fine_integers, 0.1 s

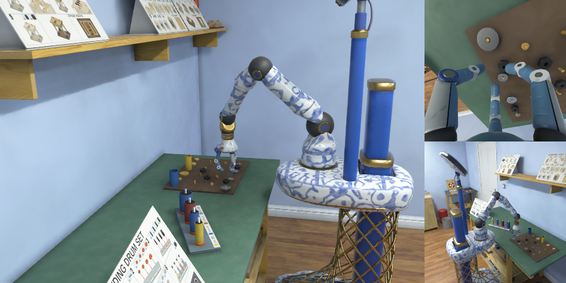R 470 -84 93, 0 0 -100, 65 -76 0, 40, tips 0 -28 146, 24 14 146, -24 14 146. Base. Camera 43 1728 772, 26 -93 -28, -97 -26 -3
46963,-8388,9252,-29494,-10801,-47,4042,0,-2825,14615,2436,1443,14632,-2417,1425,14634,0,0,0

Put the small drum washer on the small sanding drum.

47180,-12654,7270,-29698,-10225,-23,4079,0,-2828,14610,2424,1444,14668,-2442,1449,14644,-1,-5,-1
